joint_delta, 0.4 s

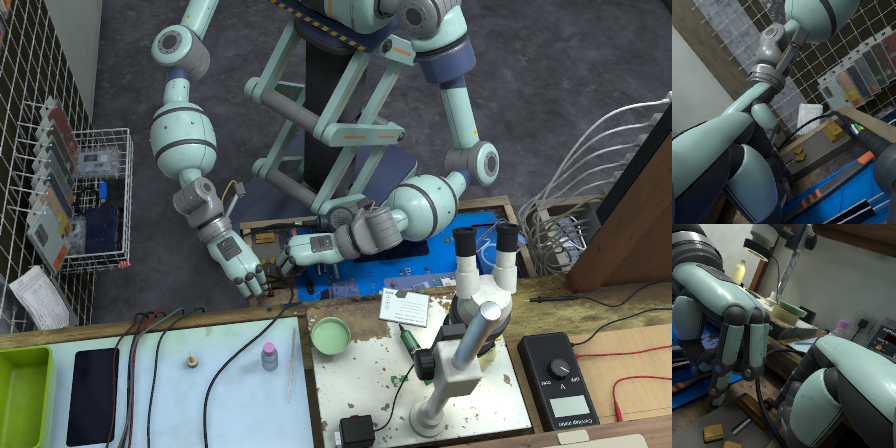R joints 68 -9 -84 42 115 -29 -43, 596 258 22, -2 42 -91, 37 84 39, 0, tips 21 44 80, 17 48 125, 6 44 74, -10 40 66. L joints 5 36 0 107 74 -57 -39, 526 262 16, 30 -29 -91, -65 63 -42, 0, tips 21 -44 80, 17 -47 124, 6 -44 74, -10 -40 66. Torso joints 259. Camera 1011 662 1103, -48 -29 -83, -59 80 6

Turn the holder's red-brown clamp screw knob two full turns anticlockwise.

R495492500494497503499500t500500500i500501501m500500500r500500501 L506495494495496504500500t500500500i495469504m500500501r500500500
